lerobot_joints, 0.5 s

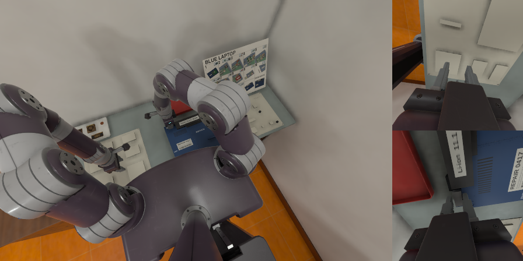R joints -23 35 56 68 0 22 113, 413 -40 66, 0 0 -100, -100 0 0, 25. L joints 16 27 43 118 1 -7 73, 283 252 102, 0 0 -100, 100 0 0, 40. Torso joints 815. Base. Camera -3 -22 863, 37 -16 -91, -40 -92 0
{"right_j1.pos": -22.8, "right_j2.pos": 34.8, "right_j3.pos": 55.6, "right_j4.pos": 67.7, "right_j5.pos": 0.2, "right_j6.pos": 22.1, "right_j7.pos": 112.9, "right_grip.pos": 27, "left_j1.pos": 15.6, "left_j2.pos": 26.6, "left_j3.pos": 43.0, "left_j4.pos": 117.9, "left_j5.pos": 1.0, "left_j6.pos": -7.3, "left_j7.pos": 73.2, "left_grip.pos": 43, "t1.pos": 814.7, "forward.pos": 0.0, "left.pos": 0.0, "turn_left.pos": 0.0}

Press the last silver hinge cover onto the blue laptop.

{"right_j1.pos": -22.8, "right_j2.pos": 34.0, "right_j3.pos": 55.6, "right_j4.pos": 68.2, "right_j5.pos": 0.1, "right_j6.pos": 22.3, "right_j7.pos": 113.0, "right_grip.pos": 0, "left_j1.pos": 15.6, "left_j2.pos": 26.6, "left_j3.pos": 43.0, "left_j4.pos": 117.9, "left_j5.pos": 1.0, "left_j6.pos": -7.3, "left_j7.pos": 73.2, "left_grip.pos": 43, "t1.pos": 814.7, "forward.pos": 0.3, "left.pos": -0.1, "turn_left.pos": 0.0}
